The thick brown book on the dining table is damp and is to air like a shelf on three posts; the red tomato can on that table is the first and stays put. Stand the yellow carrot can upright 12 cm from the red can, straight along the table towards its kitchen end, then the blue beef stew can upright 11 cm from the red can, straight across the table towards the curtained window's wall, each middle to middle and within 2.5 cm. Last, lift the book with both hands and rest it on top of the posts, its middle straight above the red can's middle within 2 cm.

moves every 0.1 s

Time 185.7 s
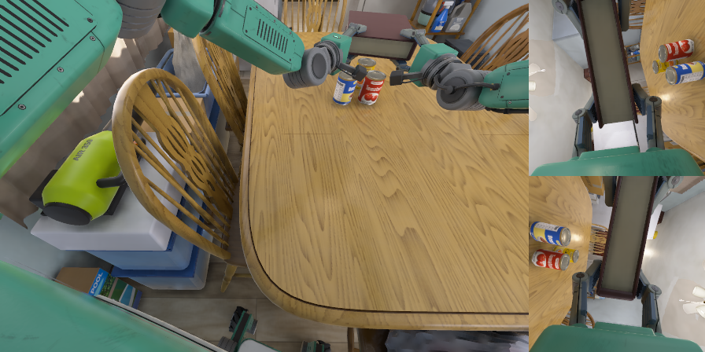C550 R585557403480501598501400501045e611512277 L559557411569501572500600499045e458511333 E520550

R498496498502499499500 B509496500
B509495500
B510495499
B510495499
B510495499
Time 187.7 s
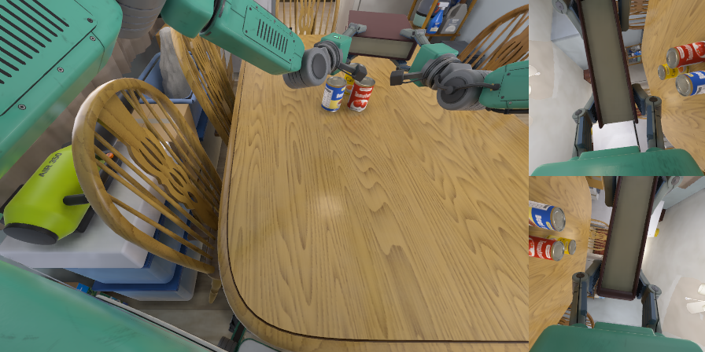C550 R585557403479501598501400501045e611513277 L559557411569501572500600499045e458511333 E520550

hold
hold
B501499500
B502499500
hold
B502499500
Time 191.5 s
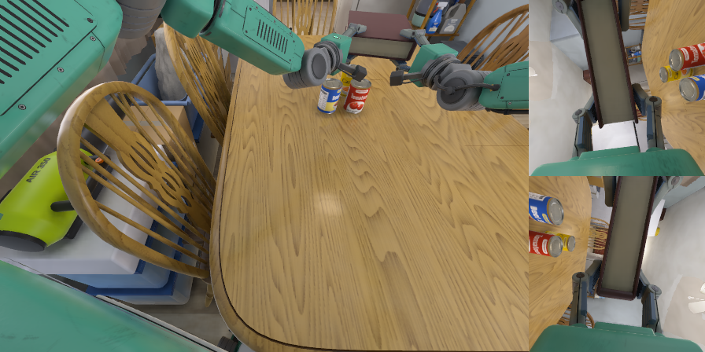C550 R585557403479501598501400501045e611513277 L559557410569501572500600499045e458511333 E520550

R497496497 L497496498 B500500500
B507499504
R500499500 L500499500 B516499512
B520501516
B515501512
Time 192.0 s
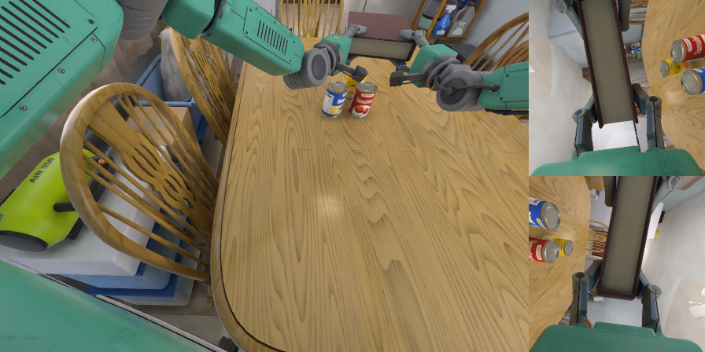C550 R585557404479501598501400501045e611513278 L559557411569501572500600499045e458512333 E520550

hold
hold
hold
hold
hold
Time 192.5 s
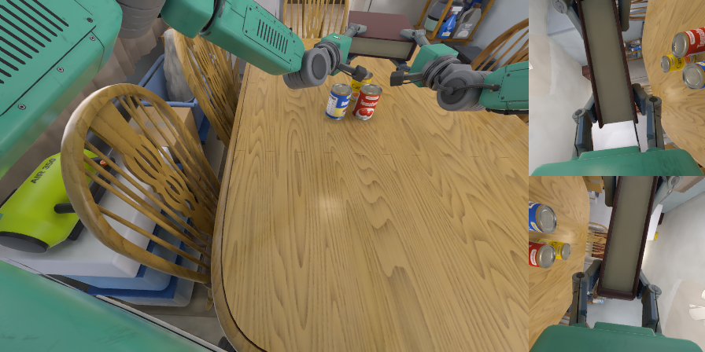C550 R585557403479501598501400501045e612513278 L559557410569501572500600499045e459511333 E520550

hold
hold
hold
hold
hold
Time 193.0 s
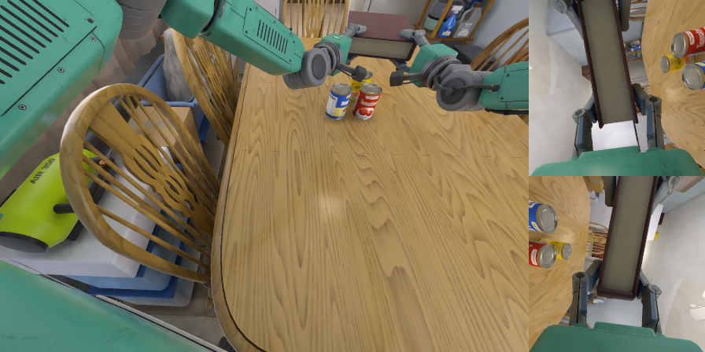C550 R585557403479501598501400501045e611513278 L559557411569501572500600499045e459512333 E520550

R501497500 L501497500
R504496502502499499500 L504496502
R509497506502498499500 L508497505502499500500
R513497509 L513498508
R517498512502498499500 L517498511501499500500
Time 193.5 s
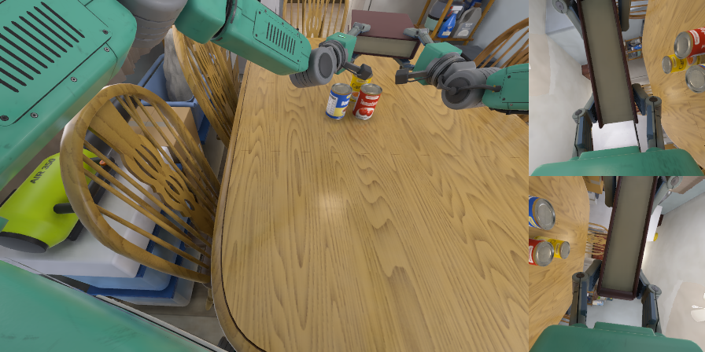C550 R588557406477500597501400501045e612517278 L562557413568501573500600499045e463515333 E520550

R519496514 L519497512502498500500
R520497514502498499500 L519497512
R519497514 L519497512502498500500
R517497513502499499500 L516497511
R514496510 L513496509502498499500
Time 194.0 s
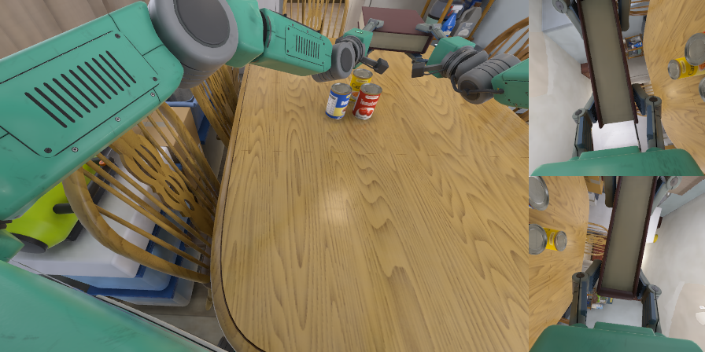C550 R600558416473500596501400500045e607528283 L574557422566500575500600500045e476528328 E520550

R509495506 L508496505
R503495502502500499500 L503495501
R499495499
L497496496
hold
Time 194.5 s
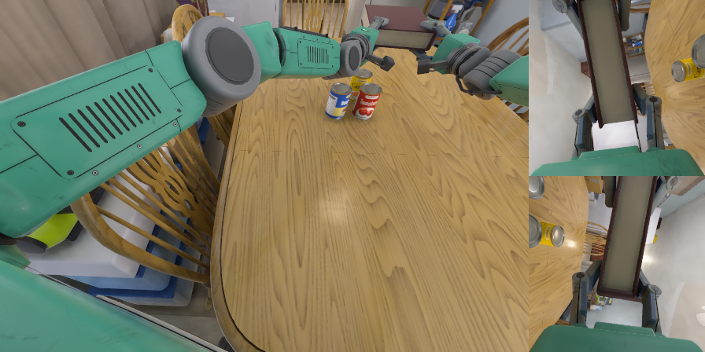C550 R604557419472500596500400500045e602533285 L578557425565500576501600500045e482536325 E520550

hold
R497497495
R497500495e496511502 L496500495e505511497
R497506495e496517502 L496505495e504517497
R497512496e496524502 L497512495e504525497
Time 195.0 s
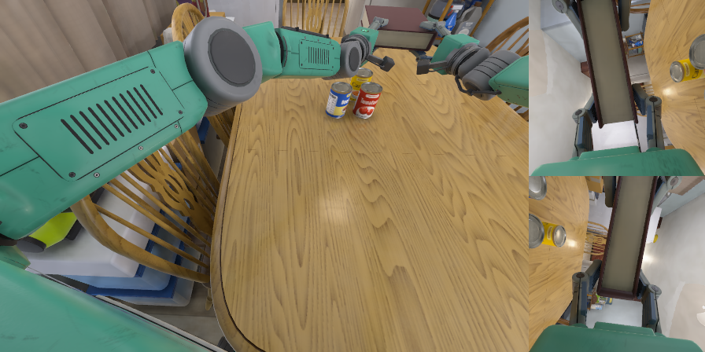C550 R604557419473500596500400500045e602533285 L578557425565500576501600500045e483536325 E520550

R497517496502500499500e496530502 L497517496e504530497
R497523496e495534502 L497523495e504535497
R497525495e495536502 L497524495e504537497
R497523495e495535502 L497522495e504535497
R497518496e495532502 L497518495e503531497
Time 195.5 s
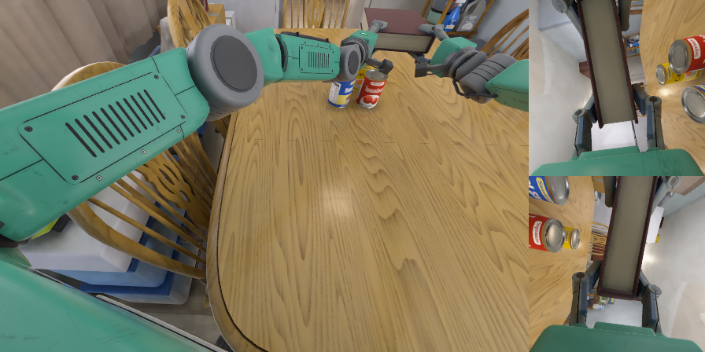C550 R604559419473500596500400500045e602535285 L578559425565500576501600500045e483537324 E520550

R497517495e495531502 L497517495e503530498
R497517495e496530502 L497517495e503530498
R497518495e496531502 L497518495e502530498
R497518496e496531502 L497518495e502530498
R497518496e496531502 L497518495e503530498
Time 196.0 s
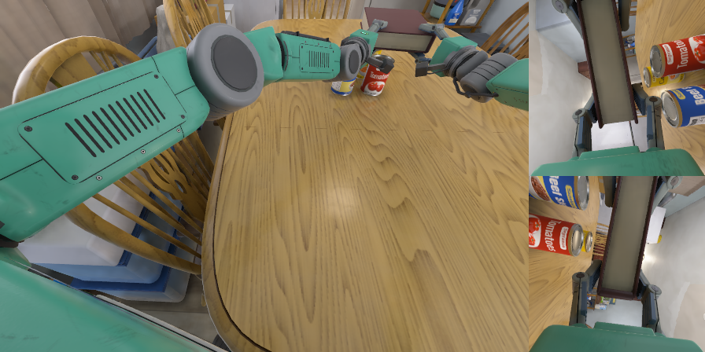C550 R604559419473500596500400500045e602534286 L578559425565499576501600500045e483537325 E520550

R497518496e496531502 L497518495e503530498
R497518495e496530502 L497517495e502530498
R497514495e497526501 L497514495e501526499
R497508496e497521501 L497507496e502520499
Re497515502 L497500496e502514499
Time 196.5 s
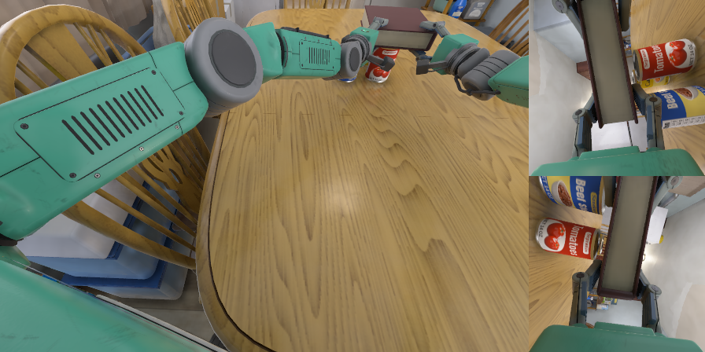C550 R604558419473500596500400500045e602533285 L578558425565500576501600500045e483536325 E520550

Le502508498
hold
hold
hold
hold
